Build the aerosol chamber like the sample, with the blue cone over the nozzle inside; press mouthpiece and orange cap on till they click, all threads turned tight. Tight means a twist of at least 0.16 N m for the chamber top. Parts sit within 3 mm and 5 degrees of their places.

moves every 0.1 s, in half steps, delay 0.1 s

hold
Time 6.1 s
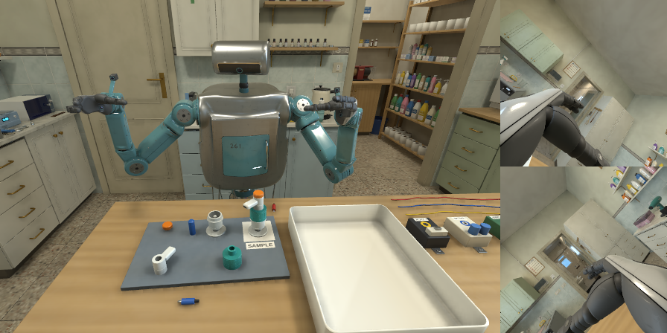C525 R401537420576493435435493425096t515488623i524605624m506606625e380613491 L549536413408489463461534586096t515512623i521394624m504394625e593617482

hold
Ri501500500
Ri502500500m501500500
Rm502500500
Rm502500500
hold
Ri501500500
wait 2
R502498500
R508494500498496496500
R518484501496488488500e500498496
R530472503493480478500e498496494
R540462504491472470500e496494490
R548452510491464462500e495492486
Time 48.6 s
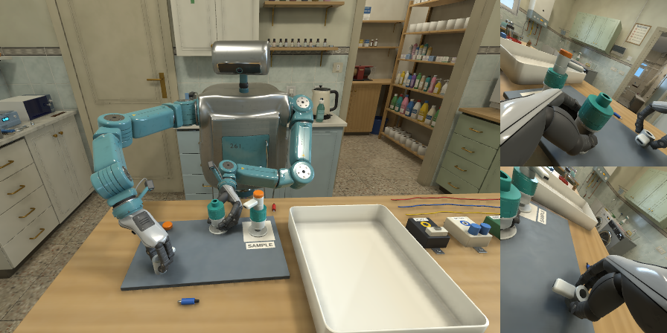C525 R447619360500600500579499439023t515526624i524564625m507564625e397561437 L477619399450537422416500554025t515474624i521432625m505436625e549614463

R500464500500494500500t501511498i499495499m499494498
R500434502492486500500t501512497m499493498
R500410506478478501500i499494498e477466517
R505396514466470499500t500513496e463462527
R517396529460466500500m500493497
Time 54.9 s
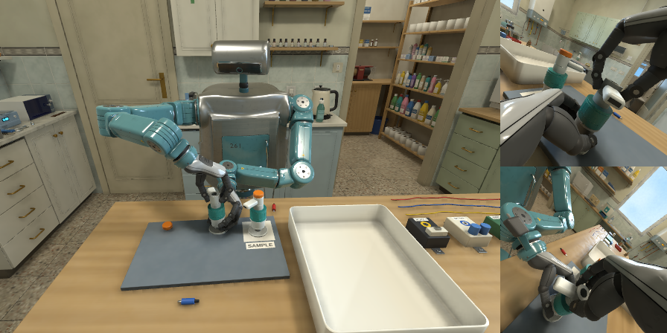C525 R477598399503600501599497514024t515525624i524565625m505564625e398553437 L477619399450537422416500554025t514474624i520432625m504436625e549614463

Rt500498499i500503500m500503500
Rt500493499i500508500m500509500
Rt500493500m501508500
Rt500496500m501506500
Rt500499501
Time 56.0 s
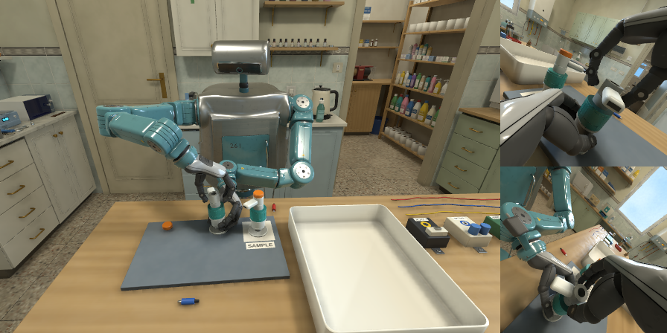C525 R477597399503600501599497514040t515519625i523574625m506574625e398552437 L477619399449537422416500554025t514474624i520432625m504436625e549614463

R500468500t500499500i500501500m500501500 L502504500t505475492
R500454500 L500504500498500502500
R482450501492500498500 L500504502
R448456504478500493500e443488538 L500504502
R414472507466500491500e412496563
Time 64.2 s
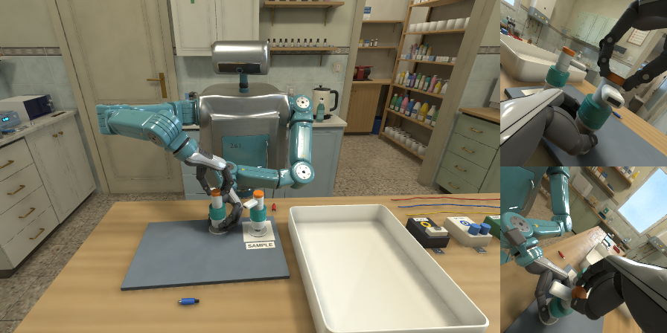C525 R478593400504600501599496514020t516530624i524566625m507566625e398551438 L477620399449535422416499554024t516474624i522433625m504437625e549615464

R500500500t503530488
R500498500t502528489i497487496m500485494
L500502500498500500500
Rt501521493i498491497m501489496
Rt501520493
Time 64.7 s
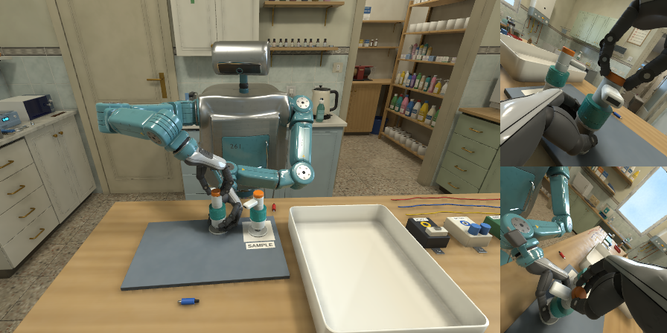C525 R478593400503600501599497514021t516530624i524566625m505566625e398550438 L477620399449535422416499554024t515474624i522433625m504437625e550615464

hold
hold
hold
R500498498
R500496498
R500496500
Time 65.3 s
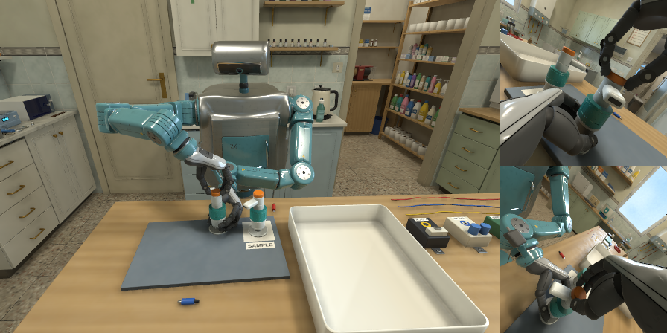C525 R478592400503600501599497514021t516530624i524566625m506566625e398550438 L477620399449535422416499554024t516474624i522433625m504437625e550615464

Rt501523492i498490497m500488496
R500496500t501526491i498489497m500487495
Rt501525491 Lt501482495i499517494m500506498
Rt501526490 Lm500506498
Rt502529488i498488496m499486494 Lt502486496
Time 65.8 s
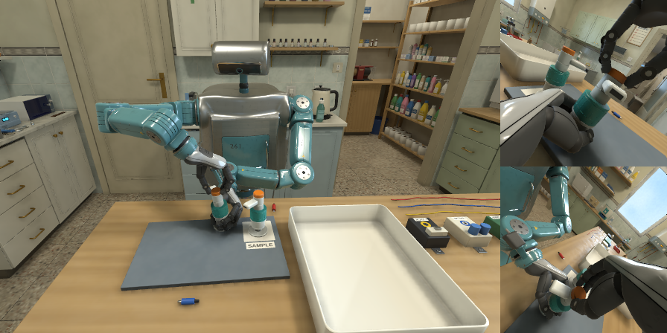C525 R478592400504600502599496514021t516529624i524566625m507566625e398550438 L477620399449535422416499554006t515464622i522443622m504444623e549615464

Rt501522492i499491498m499489496 Lt502484495i498515495m500503499
Rt501521493i499492498 Lt502483494m500502499
Rt501522493i498491498
Rt501526490i498489497m500487495 Lt501491497i500508497
Rt502529488i498488496m500485494 L502500500t501500500i501500499m500499500
L502498500t501501500i501499500m500498501
R500500500498500502500t502529489 Lt500501500i501499500m500497501
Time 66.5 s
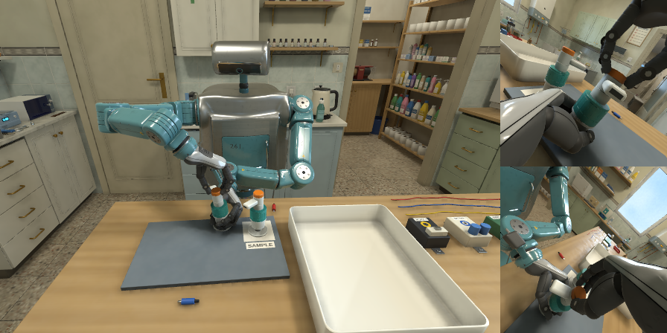C525 R478592400504600502599496514021t516530624i525565625m506566625e398550438 L477620399449535422416499554009t515467623i521441623m504446622e549615464

R500500500496500504500 L500496500t500501500i500499500m500497500
R500500500494500506500t501526490i498490497m500487495 Lt500501500i500498500m500497500
R500500502492500506500t500521493i498492498m500489496 L500496500t501509501i500488502m500486502
R500502502492500506500 L502496500t501518501i500481502m500481502
R500502502490500506500t501524492i498491498m500488496 Lt501526500i500478502m500473501
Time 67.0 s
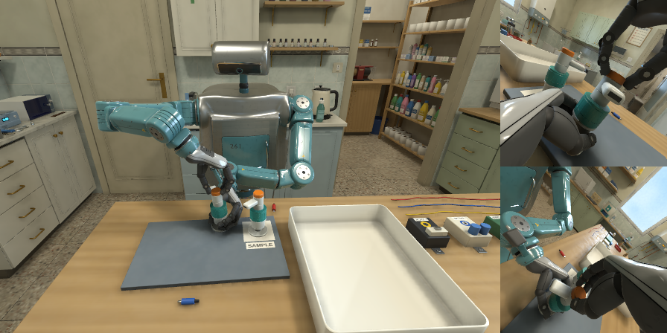C525 R478592400500600496599501514021t516530624i525566625m506566625e398549438 L477619399449535421416499554033t515478624i521429624m504431624e549615464

R502500502490500506500t501521493i498492498m500489496 L500498500t500523499m500482501
R502500502492500506500 Lt500508500i500494500m500491501
R502502502494500506500 Lt499498501i500498500
R500504500496500504500
R500504500
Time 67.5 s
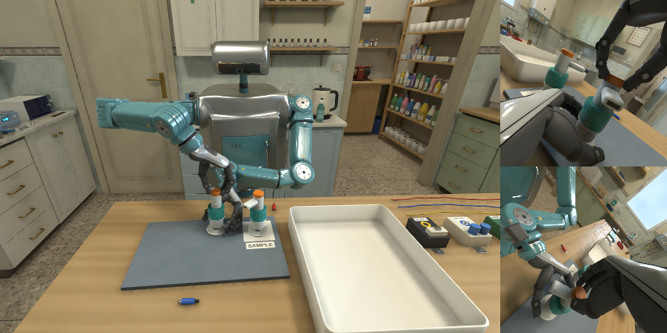C525 R478592400495599490599507513021t516530624i524566625m506566625e398547438 L477619399449535421416499554064t515494625i521415625m504414625e549615464

Rt501522492i498491497m500488495 Lt500498500
R500504500t501525491i498489497m500487495
Rt502527489i498488496m499486494
Rt502529489m499485494
hold
Ri498488497
hold
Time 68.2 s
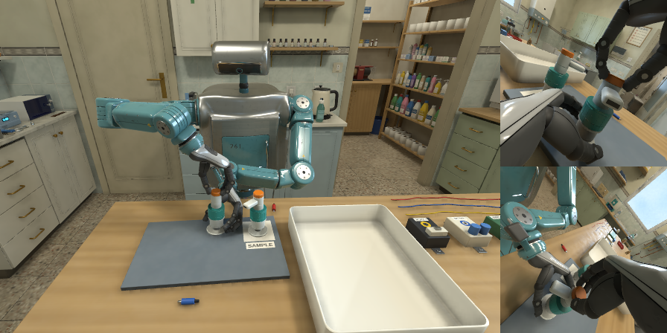C525 R478592400495599490599507513021t516530624i524566625m505566625e398547438 L477619399449535422416499554062t515492625i521415625m504414625e549615464

L502498502
R498504498502500498500 L509494514
R494504496 L517488525
R492504496504500496500 L521484533
R492504496504500494500 L523480537e517520521
R494504496 L526474539502500498500e511530534
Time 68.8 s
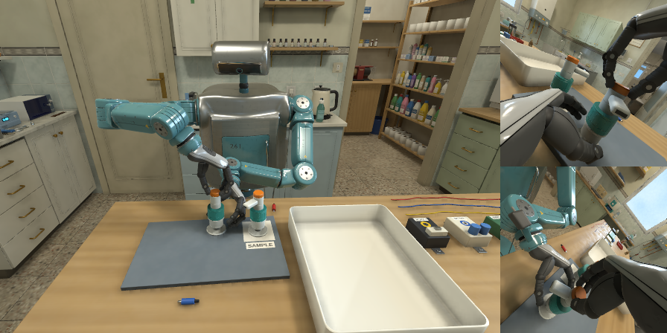C525 R477592400497600492599504513021t516530624i524566625m505566625e397549439 L481616404449535422416499554062t515492625i521415625m504414625e553617466

R496502498502500498500t501522493i498491498m500489496 L530464539504500498500e511524528
Rt500508498i499497499m500496499 L533456535506500496500
Rt500499500i500501500m500501500 L533450529508500494500
Rt500499500i500501500 L529452523508500492500
Rt500499500i500502500m500502500 L525460521506500494500
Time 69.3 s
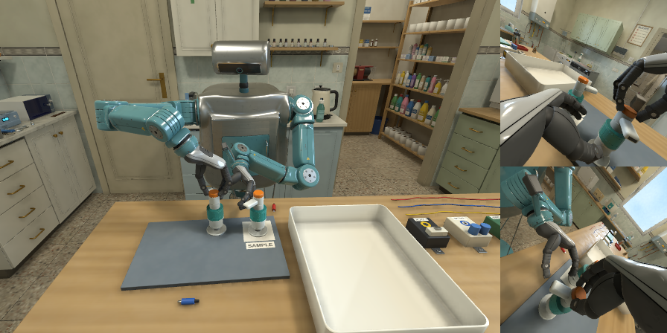C525 R476593399499600493599502513024t516528625i524567625m505567625e397549439 L489606413450541424416499555062t515492625i521415625m504414625e556619468

Rt500498500i500502500m500502500 L514476511504500496500e496500500
R500498500t500493500i500506500m500506500
R500488500t500492500i500507500m501508500 L500500500
R500476500t500498500i500501500m501502500 L500500500
R496464502494500496500t500495500i500504500m501504500
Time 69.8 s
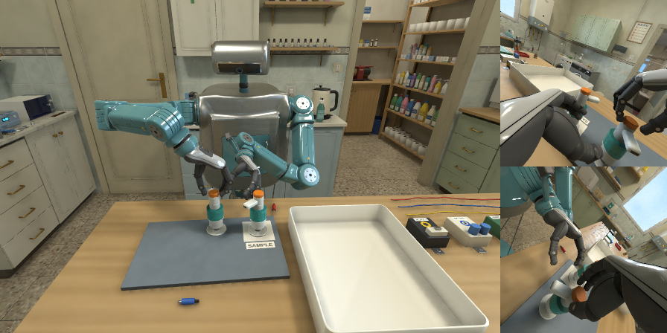C525 R476591399499600493599502514038t515521625i524574625m506574625e397548439 L492602416451544425416500555062t515492625i521415625m504414625e555619468

R486454509488500494500
R465446521476500491500e446482542
R447444532469498487500
R445454532471498487500
R457472526478500491500i499500500
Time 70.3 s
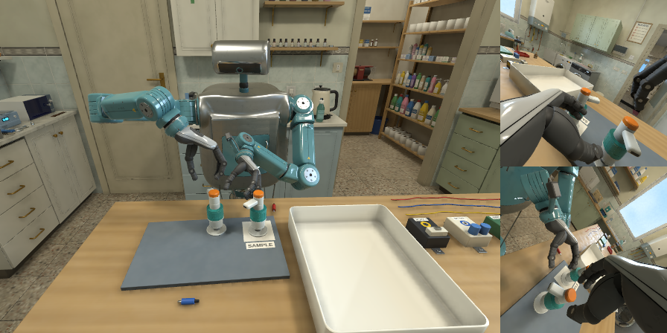C525 R468578404507596474599497514044t515517625i524577625m506577625e383546450 L492601416451544425416500555062t515492625i521415625m504414625e555619468

R476486513488500494500
hold
hold
hold
hold
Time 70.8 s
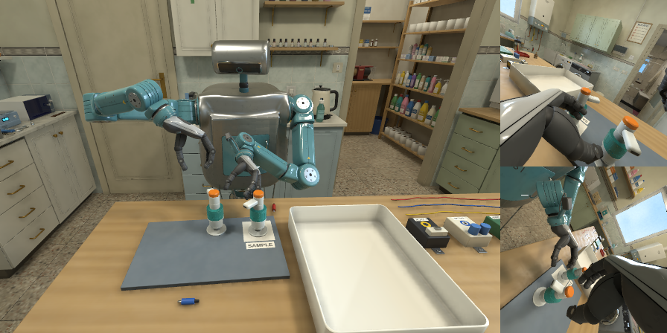C525 R464575406510594467599495515045t515517625i523577625m506577625e379547454 L492602416451544425416500555062t515492625i521415625m504414625e555619468

hold
hold
hold
hold
hold
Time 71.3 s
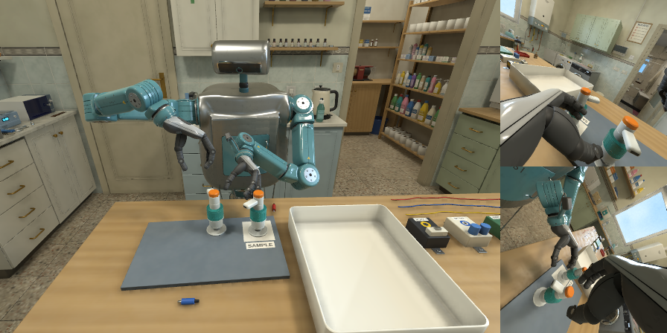C525 R464575406510594467599495515045t515517625i523577625m506577625e379547454 L492602416451544425416500555062t515492625i521415625m504414625e555619468

hold
hold
hold
hold
hold
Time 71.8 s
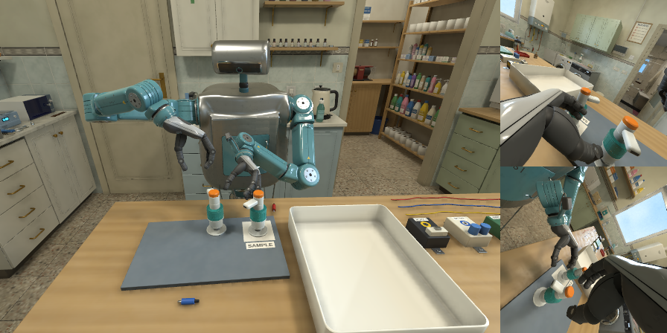C525 R464575406510594467599495515045t515517625i523577625m506577625e379547454 L492602416451544425416500555062t515492625i521415625m504414625e555619468

done
